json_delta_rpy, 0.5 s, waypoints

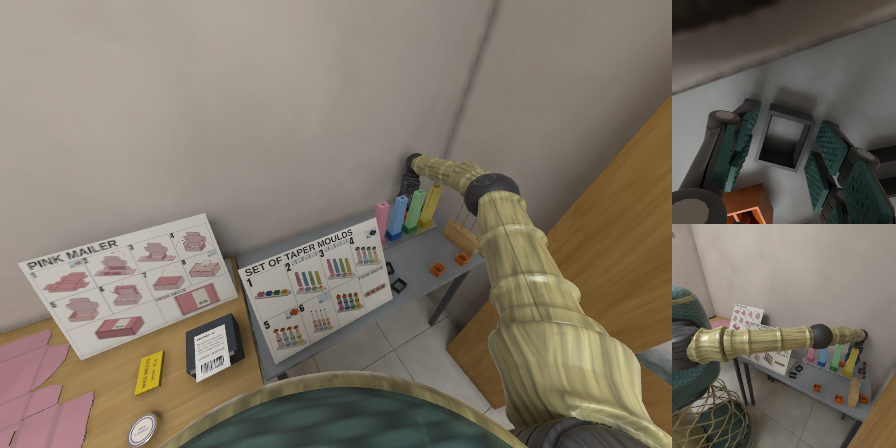R 991 -497 25, 0 0 -100, -28 -96 0, 51. Base. Camera 133 -13 721, 73 -11 -67, -15 -99 0

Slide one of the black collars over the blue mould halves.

{"arm": {"position": {"x": 0.6, "y": 0.1, "z": -0.8}, "rotation": {"roll": 0.0, "pitch": -0.5, "yaw": 0.0}, "grip": 0.28}}
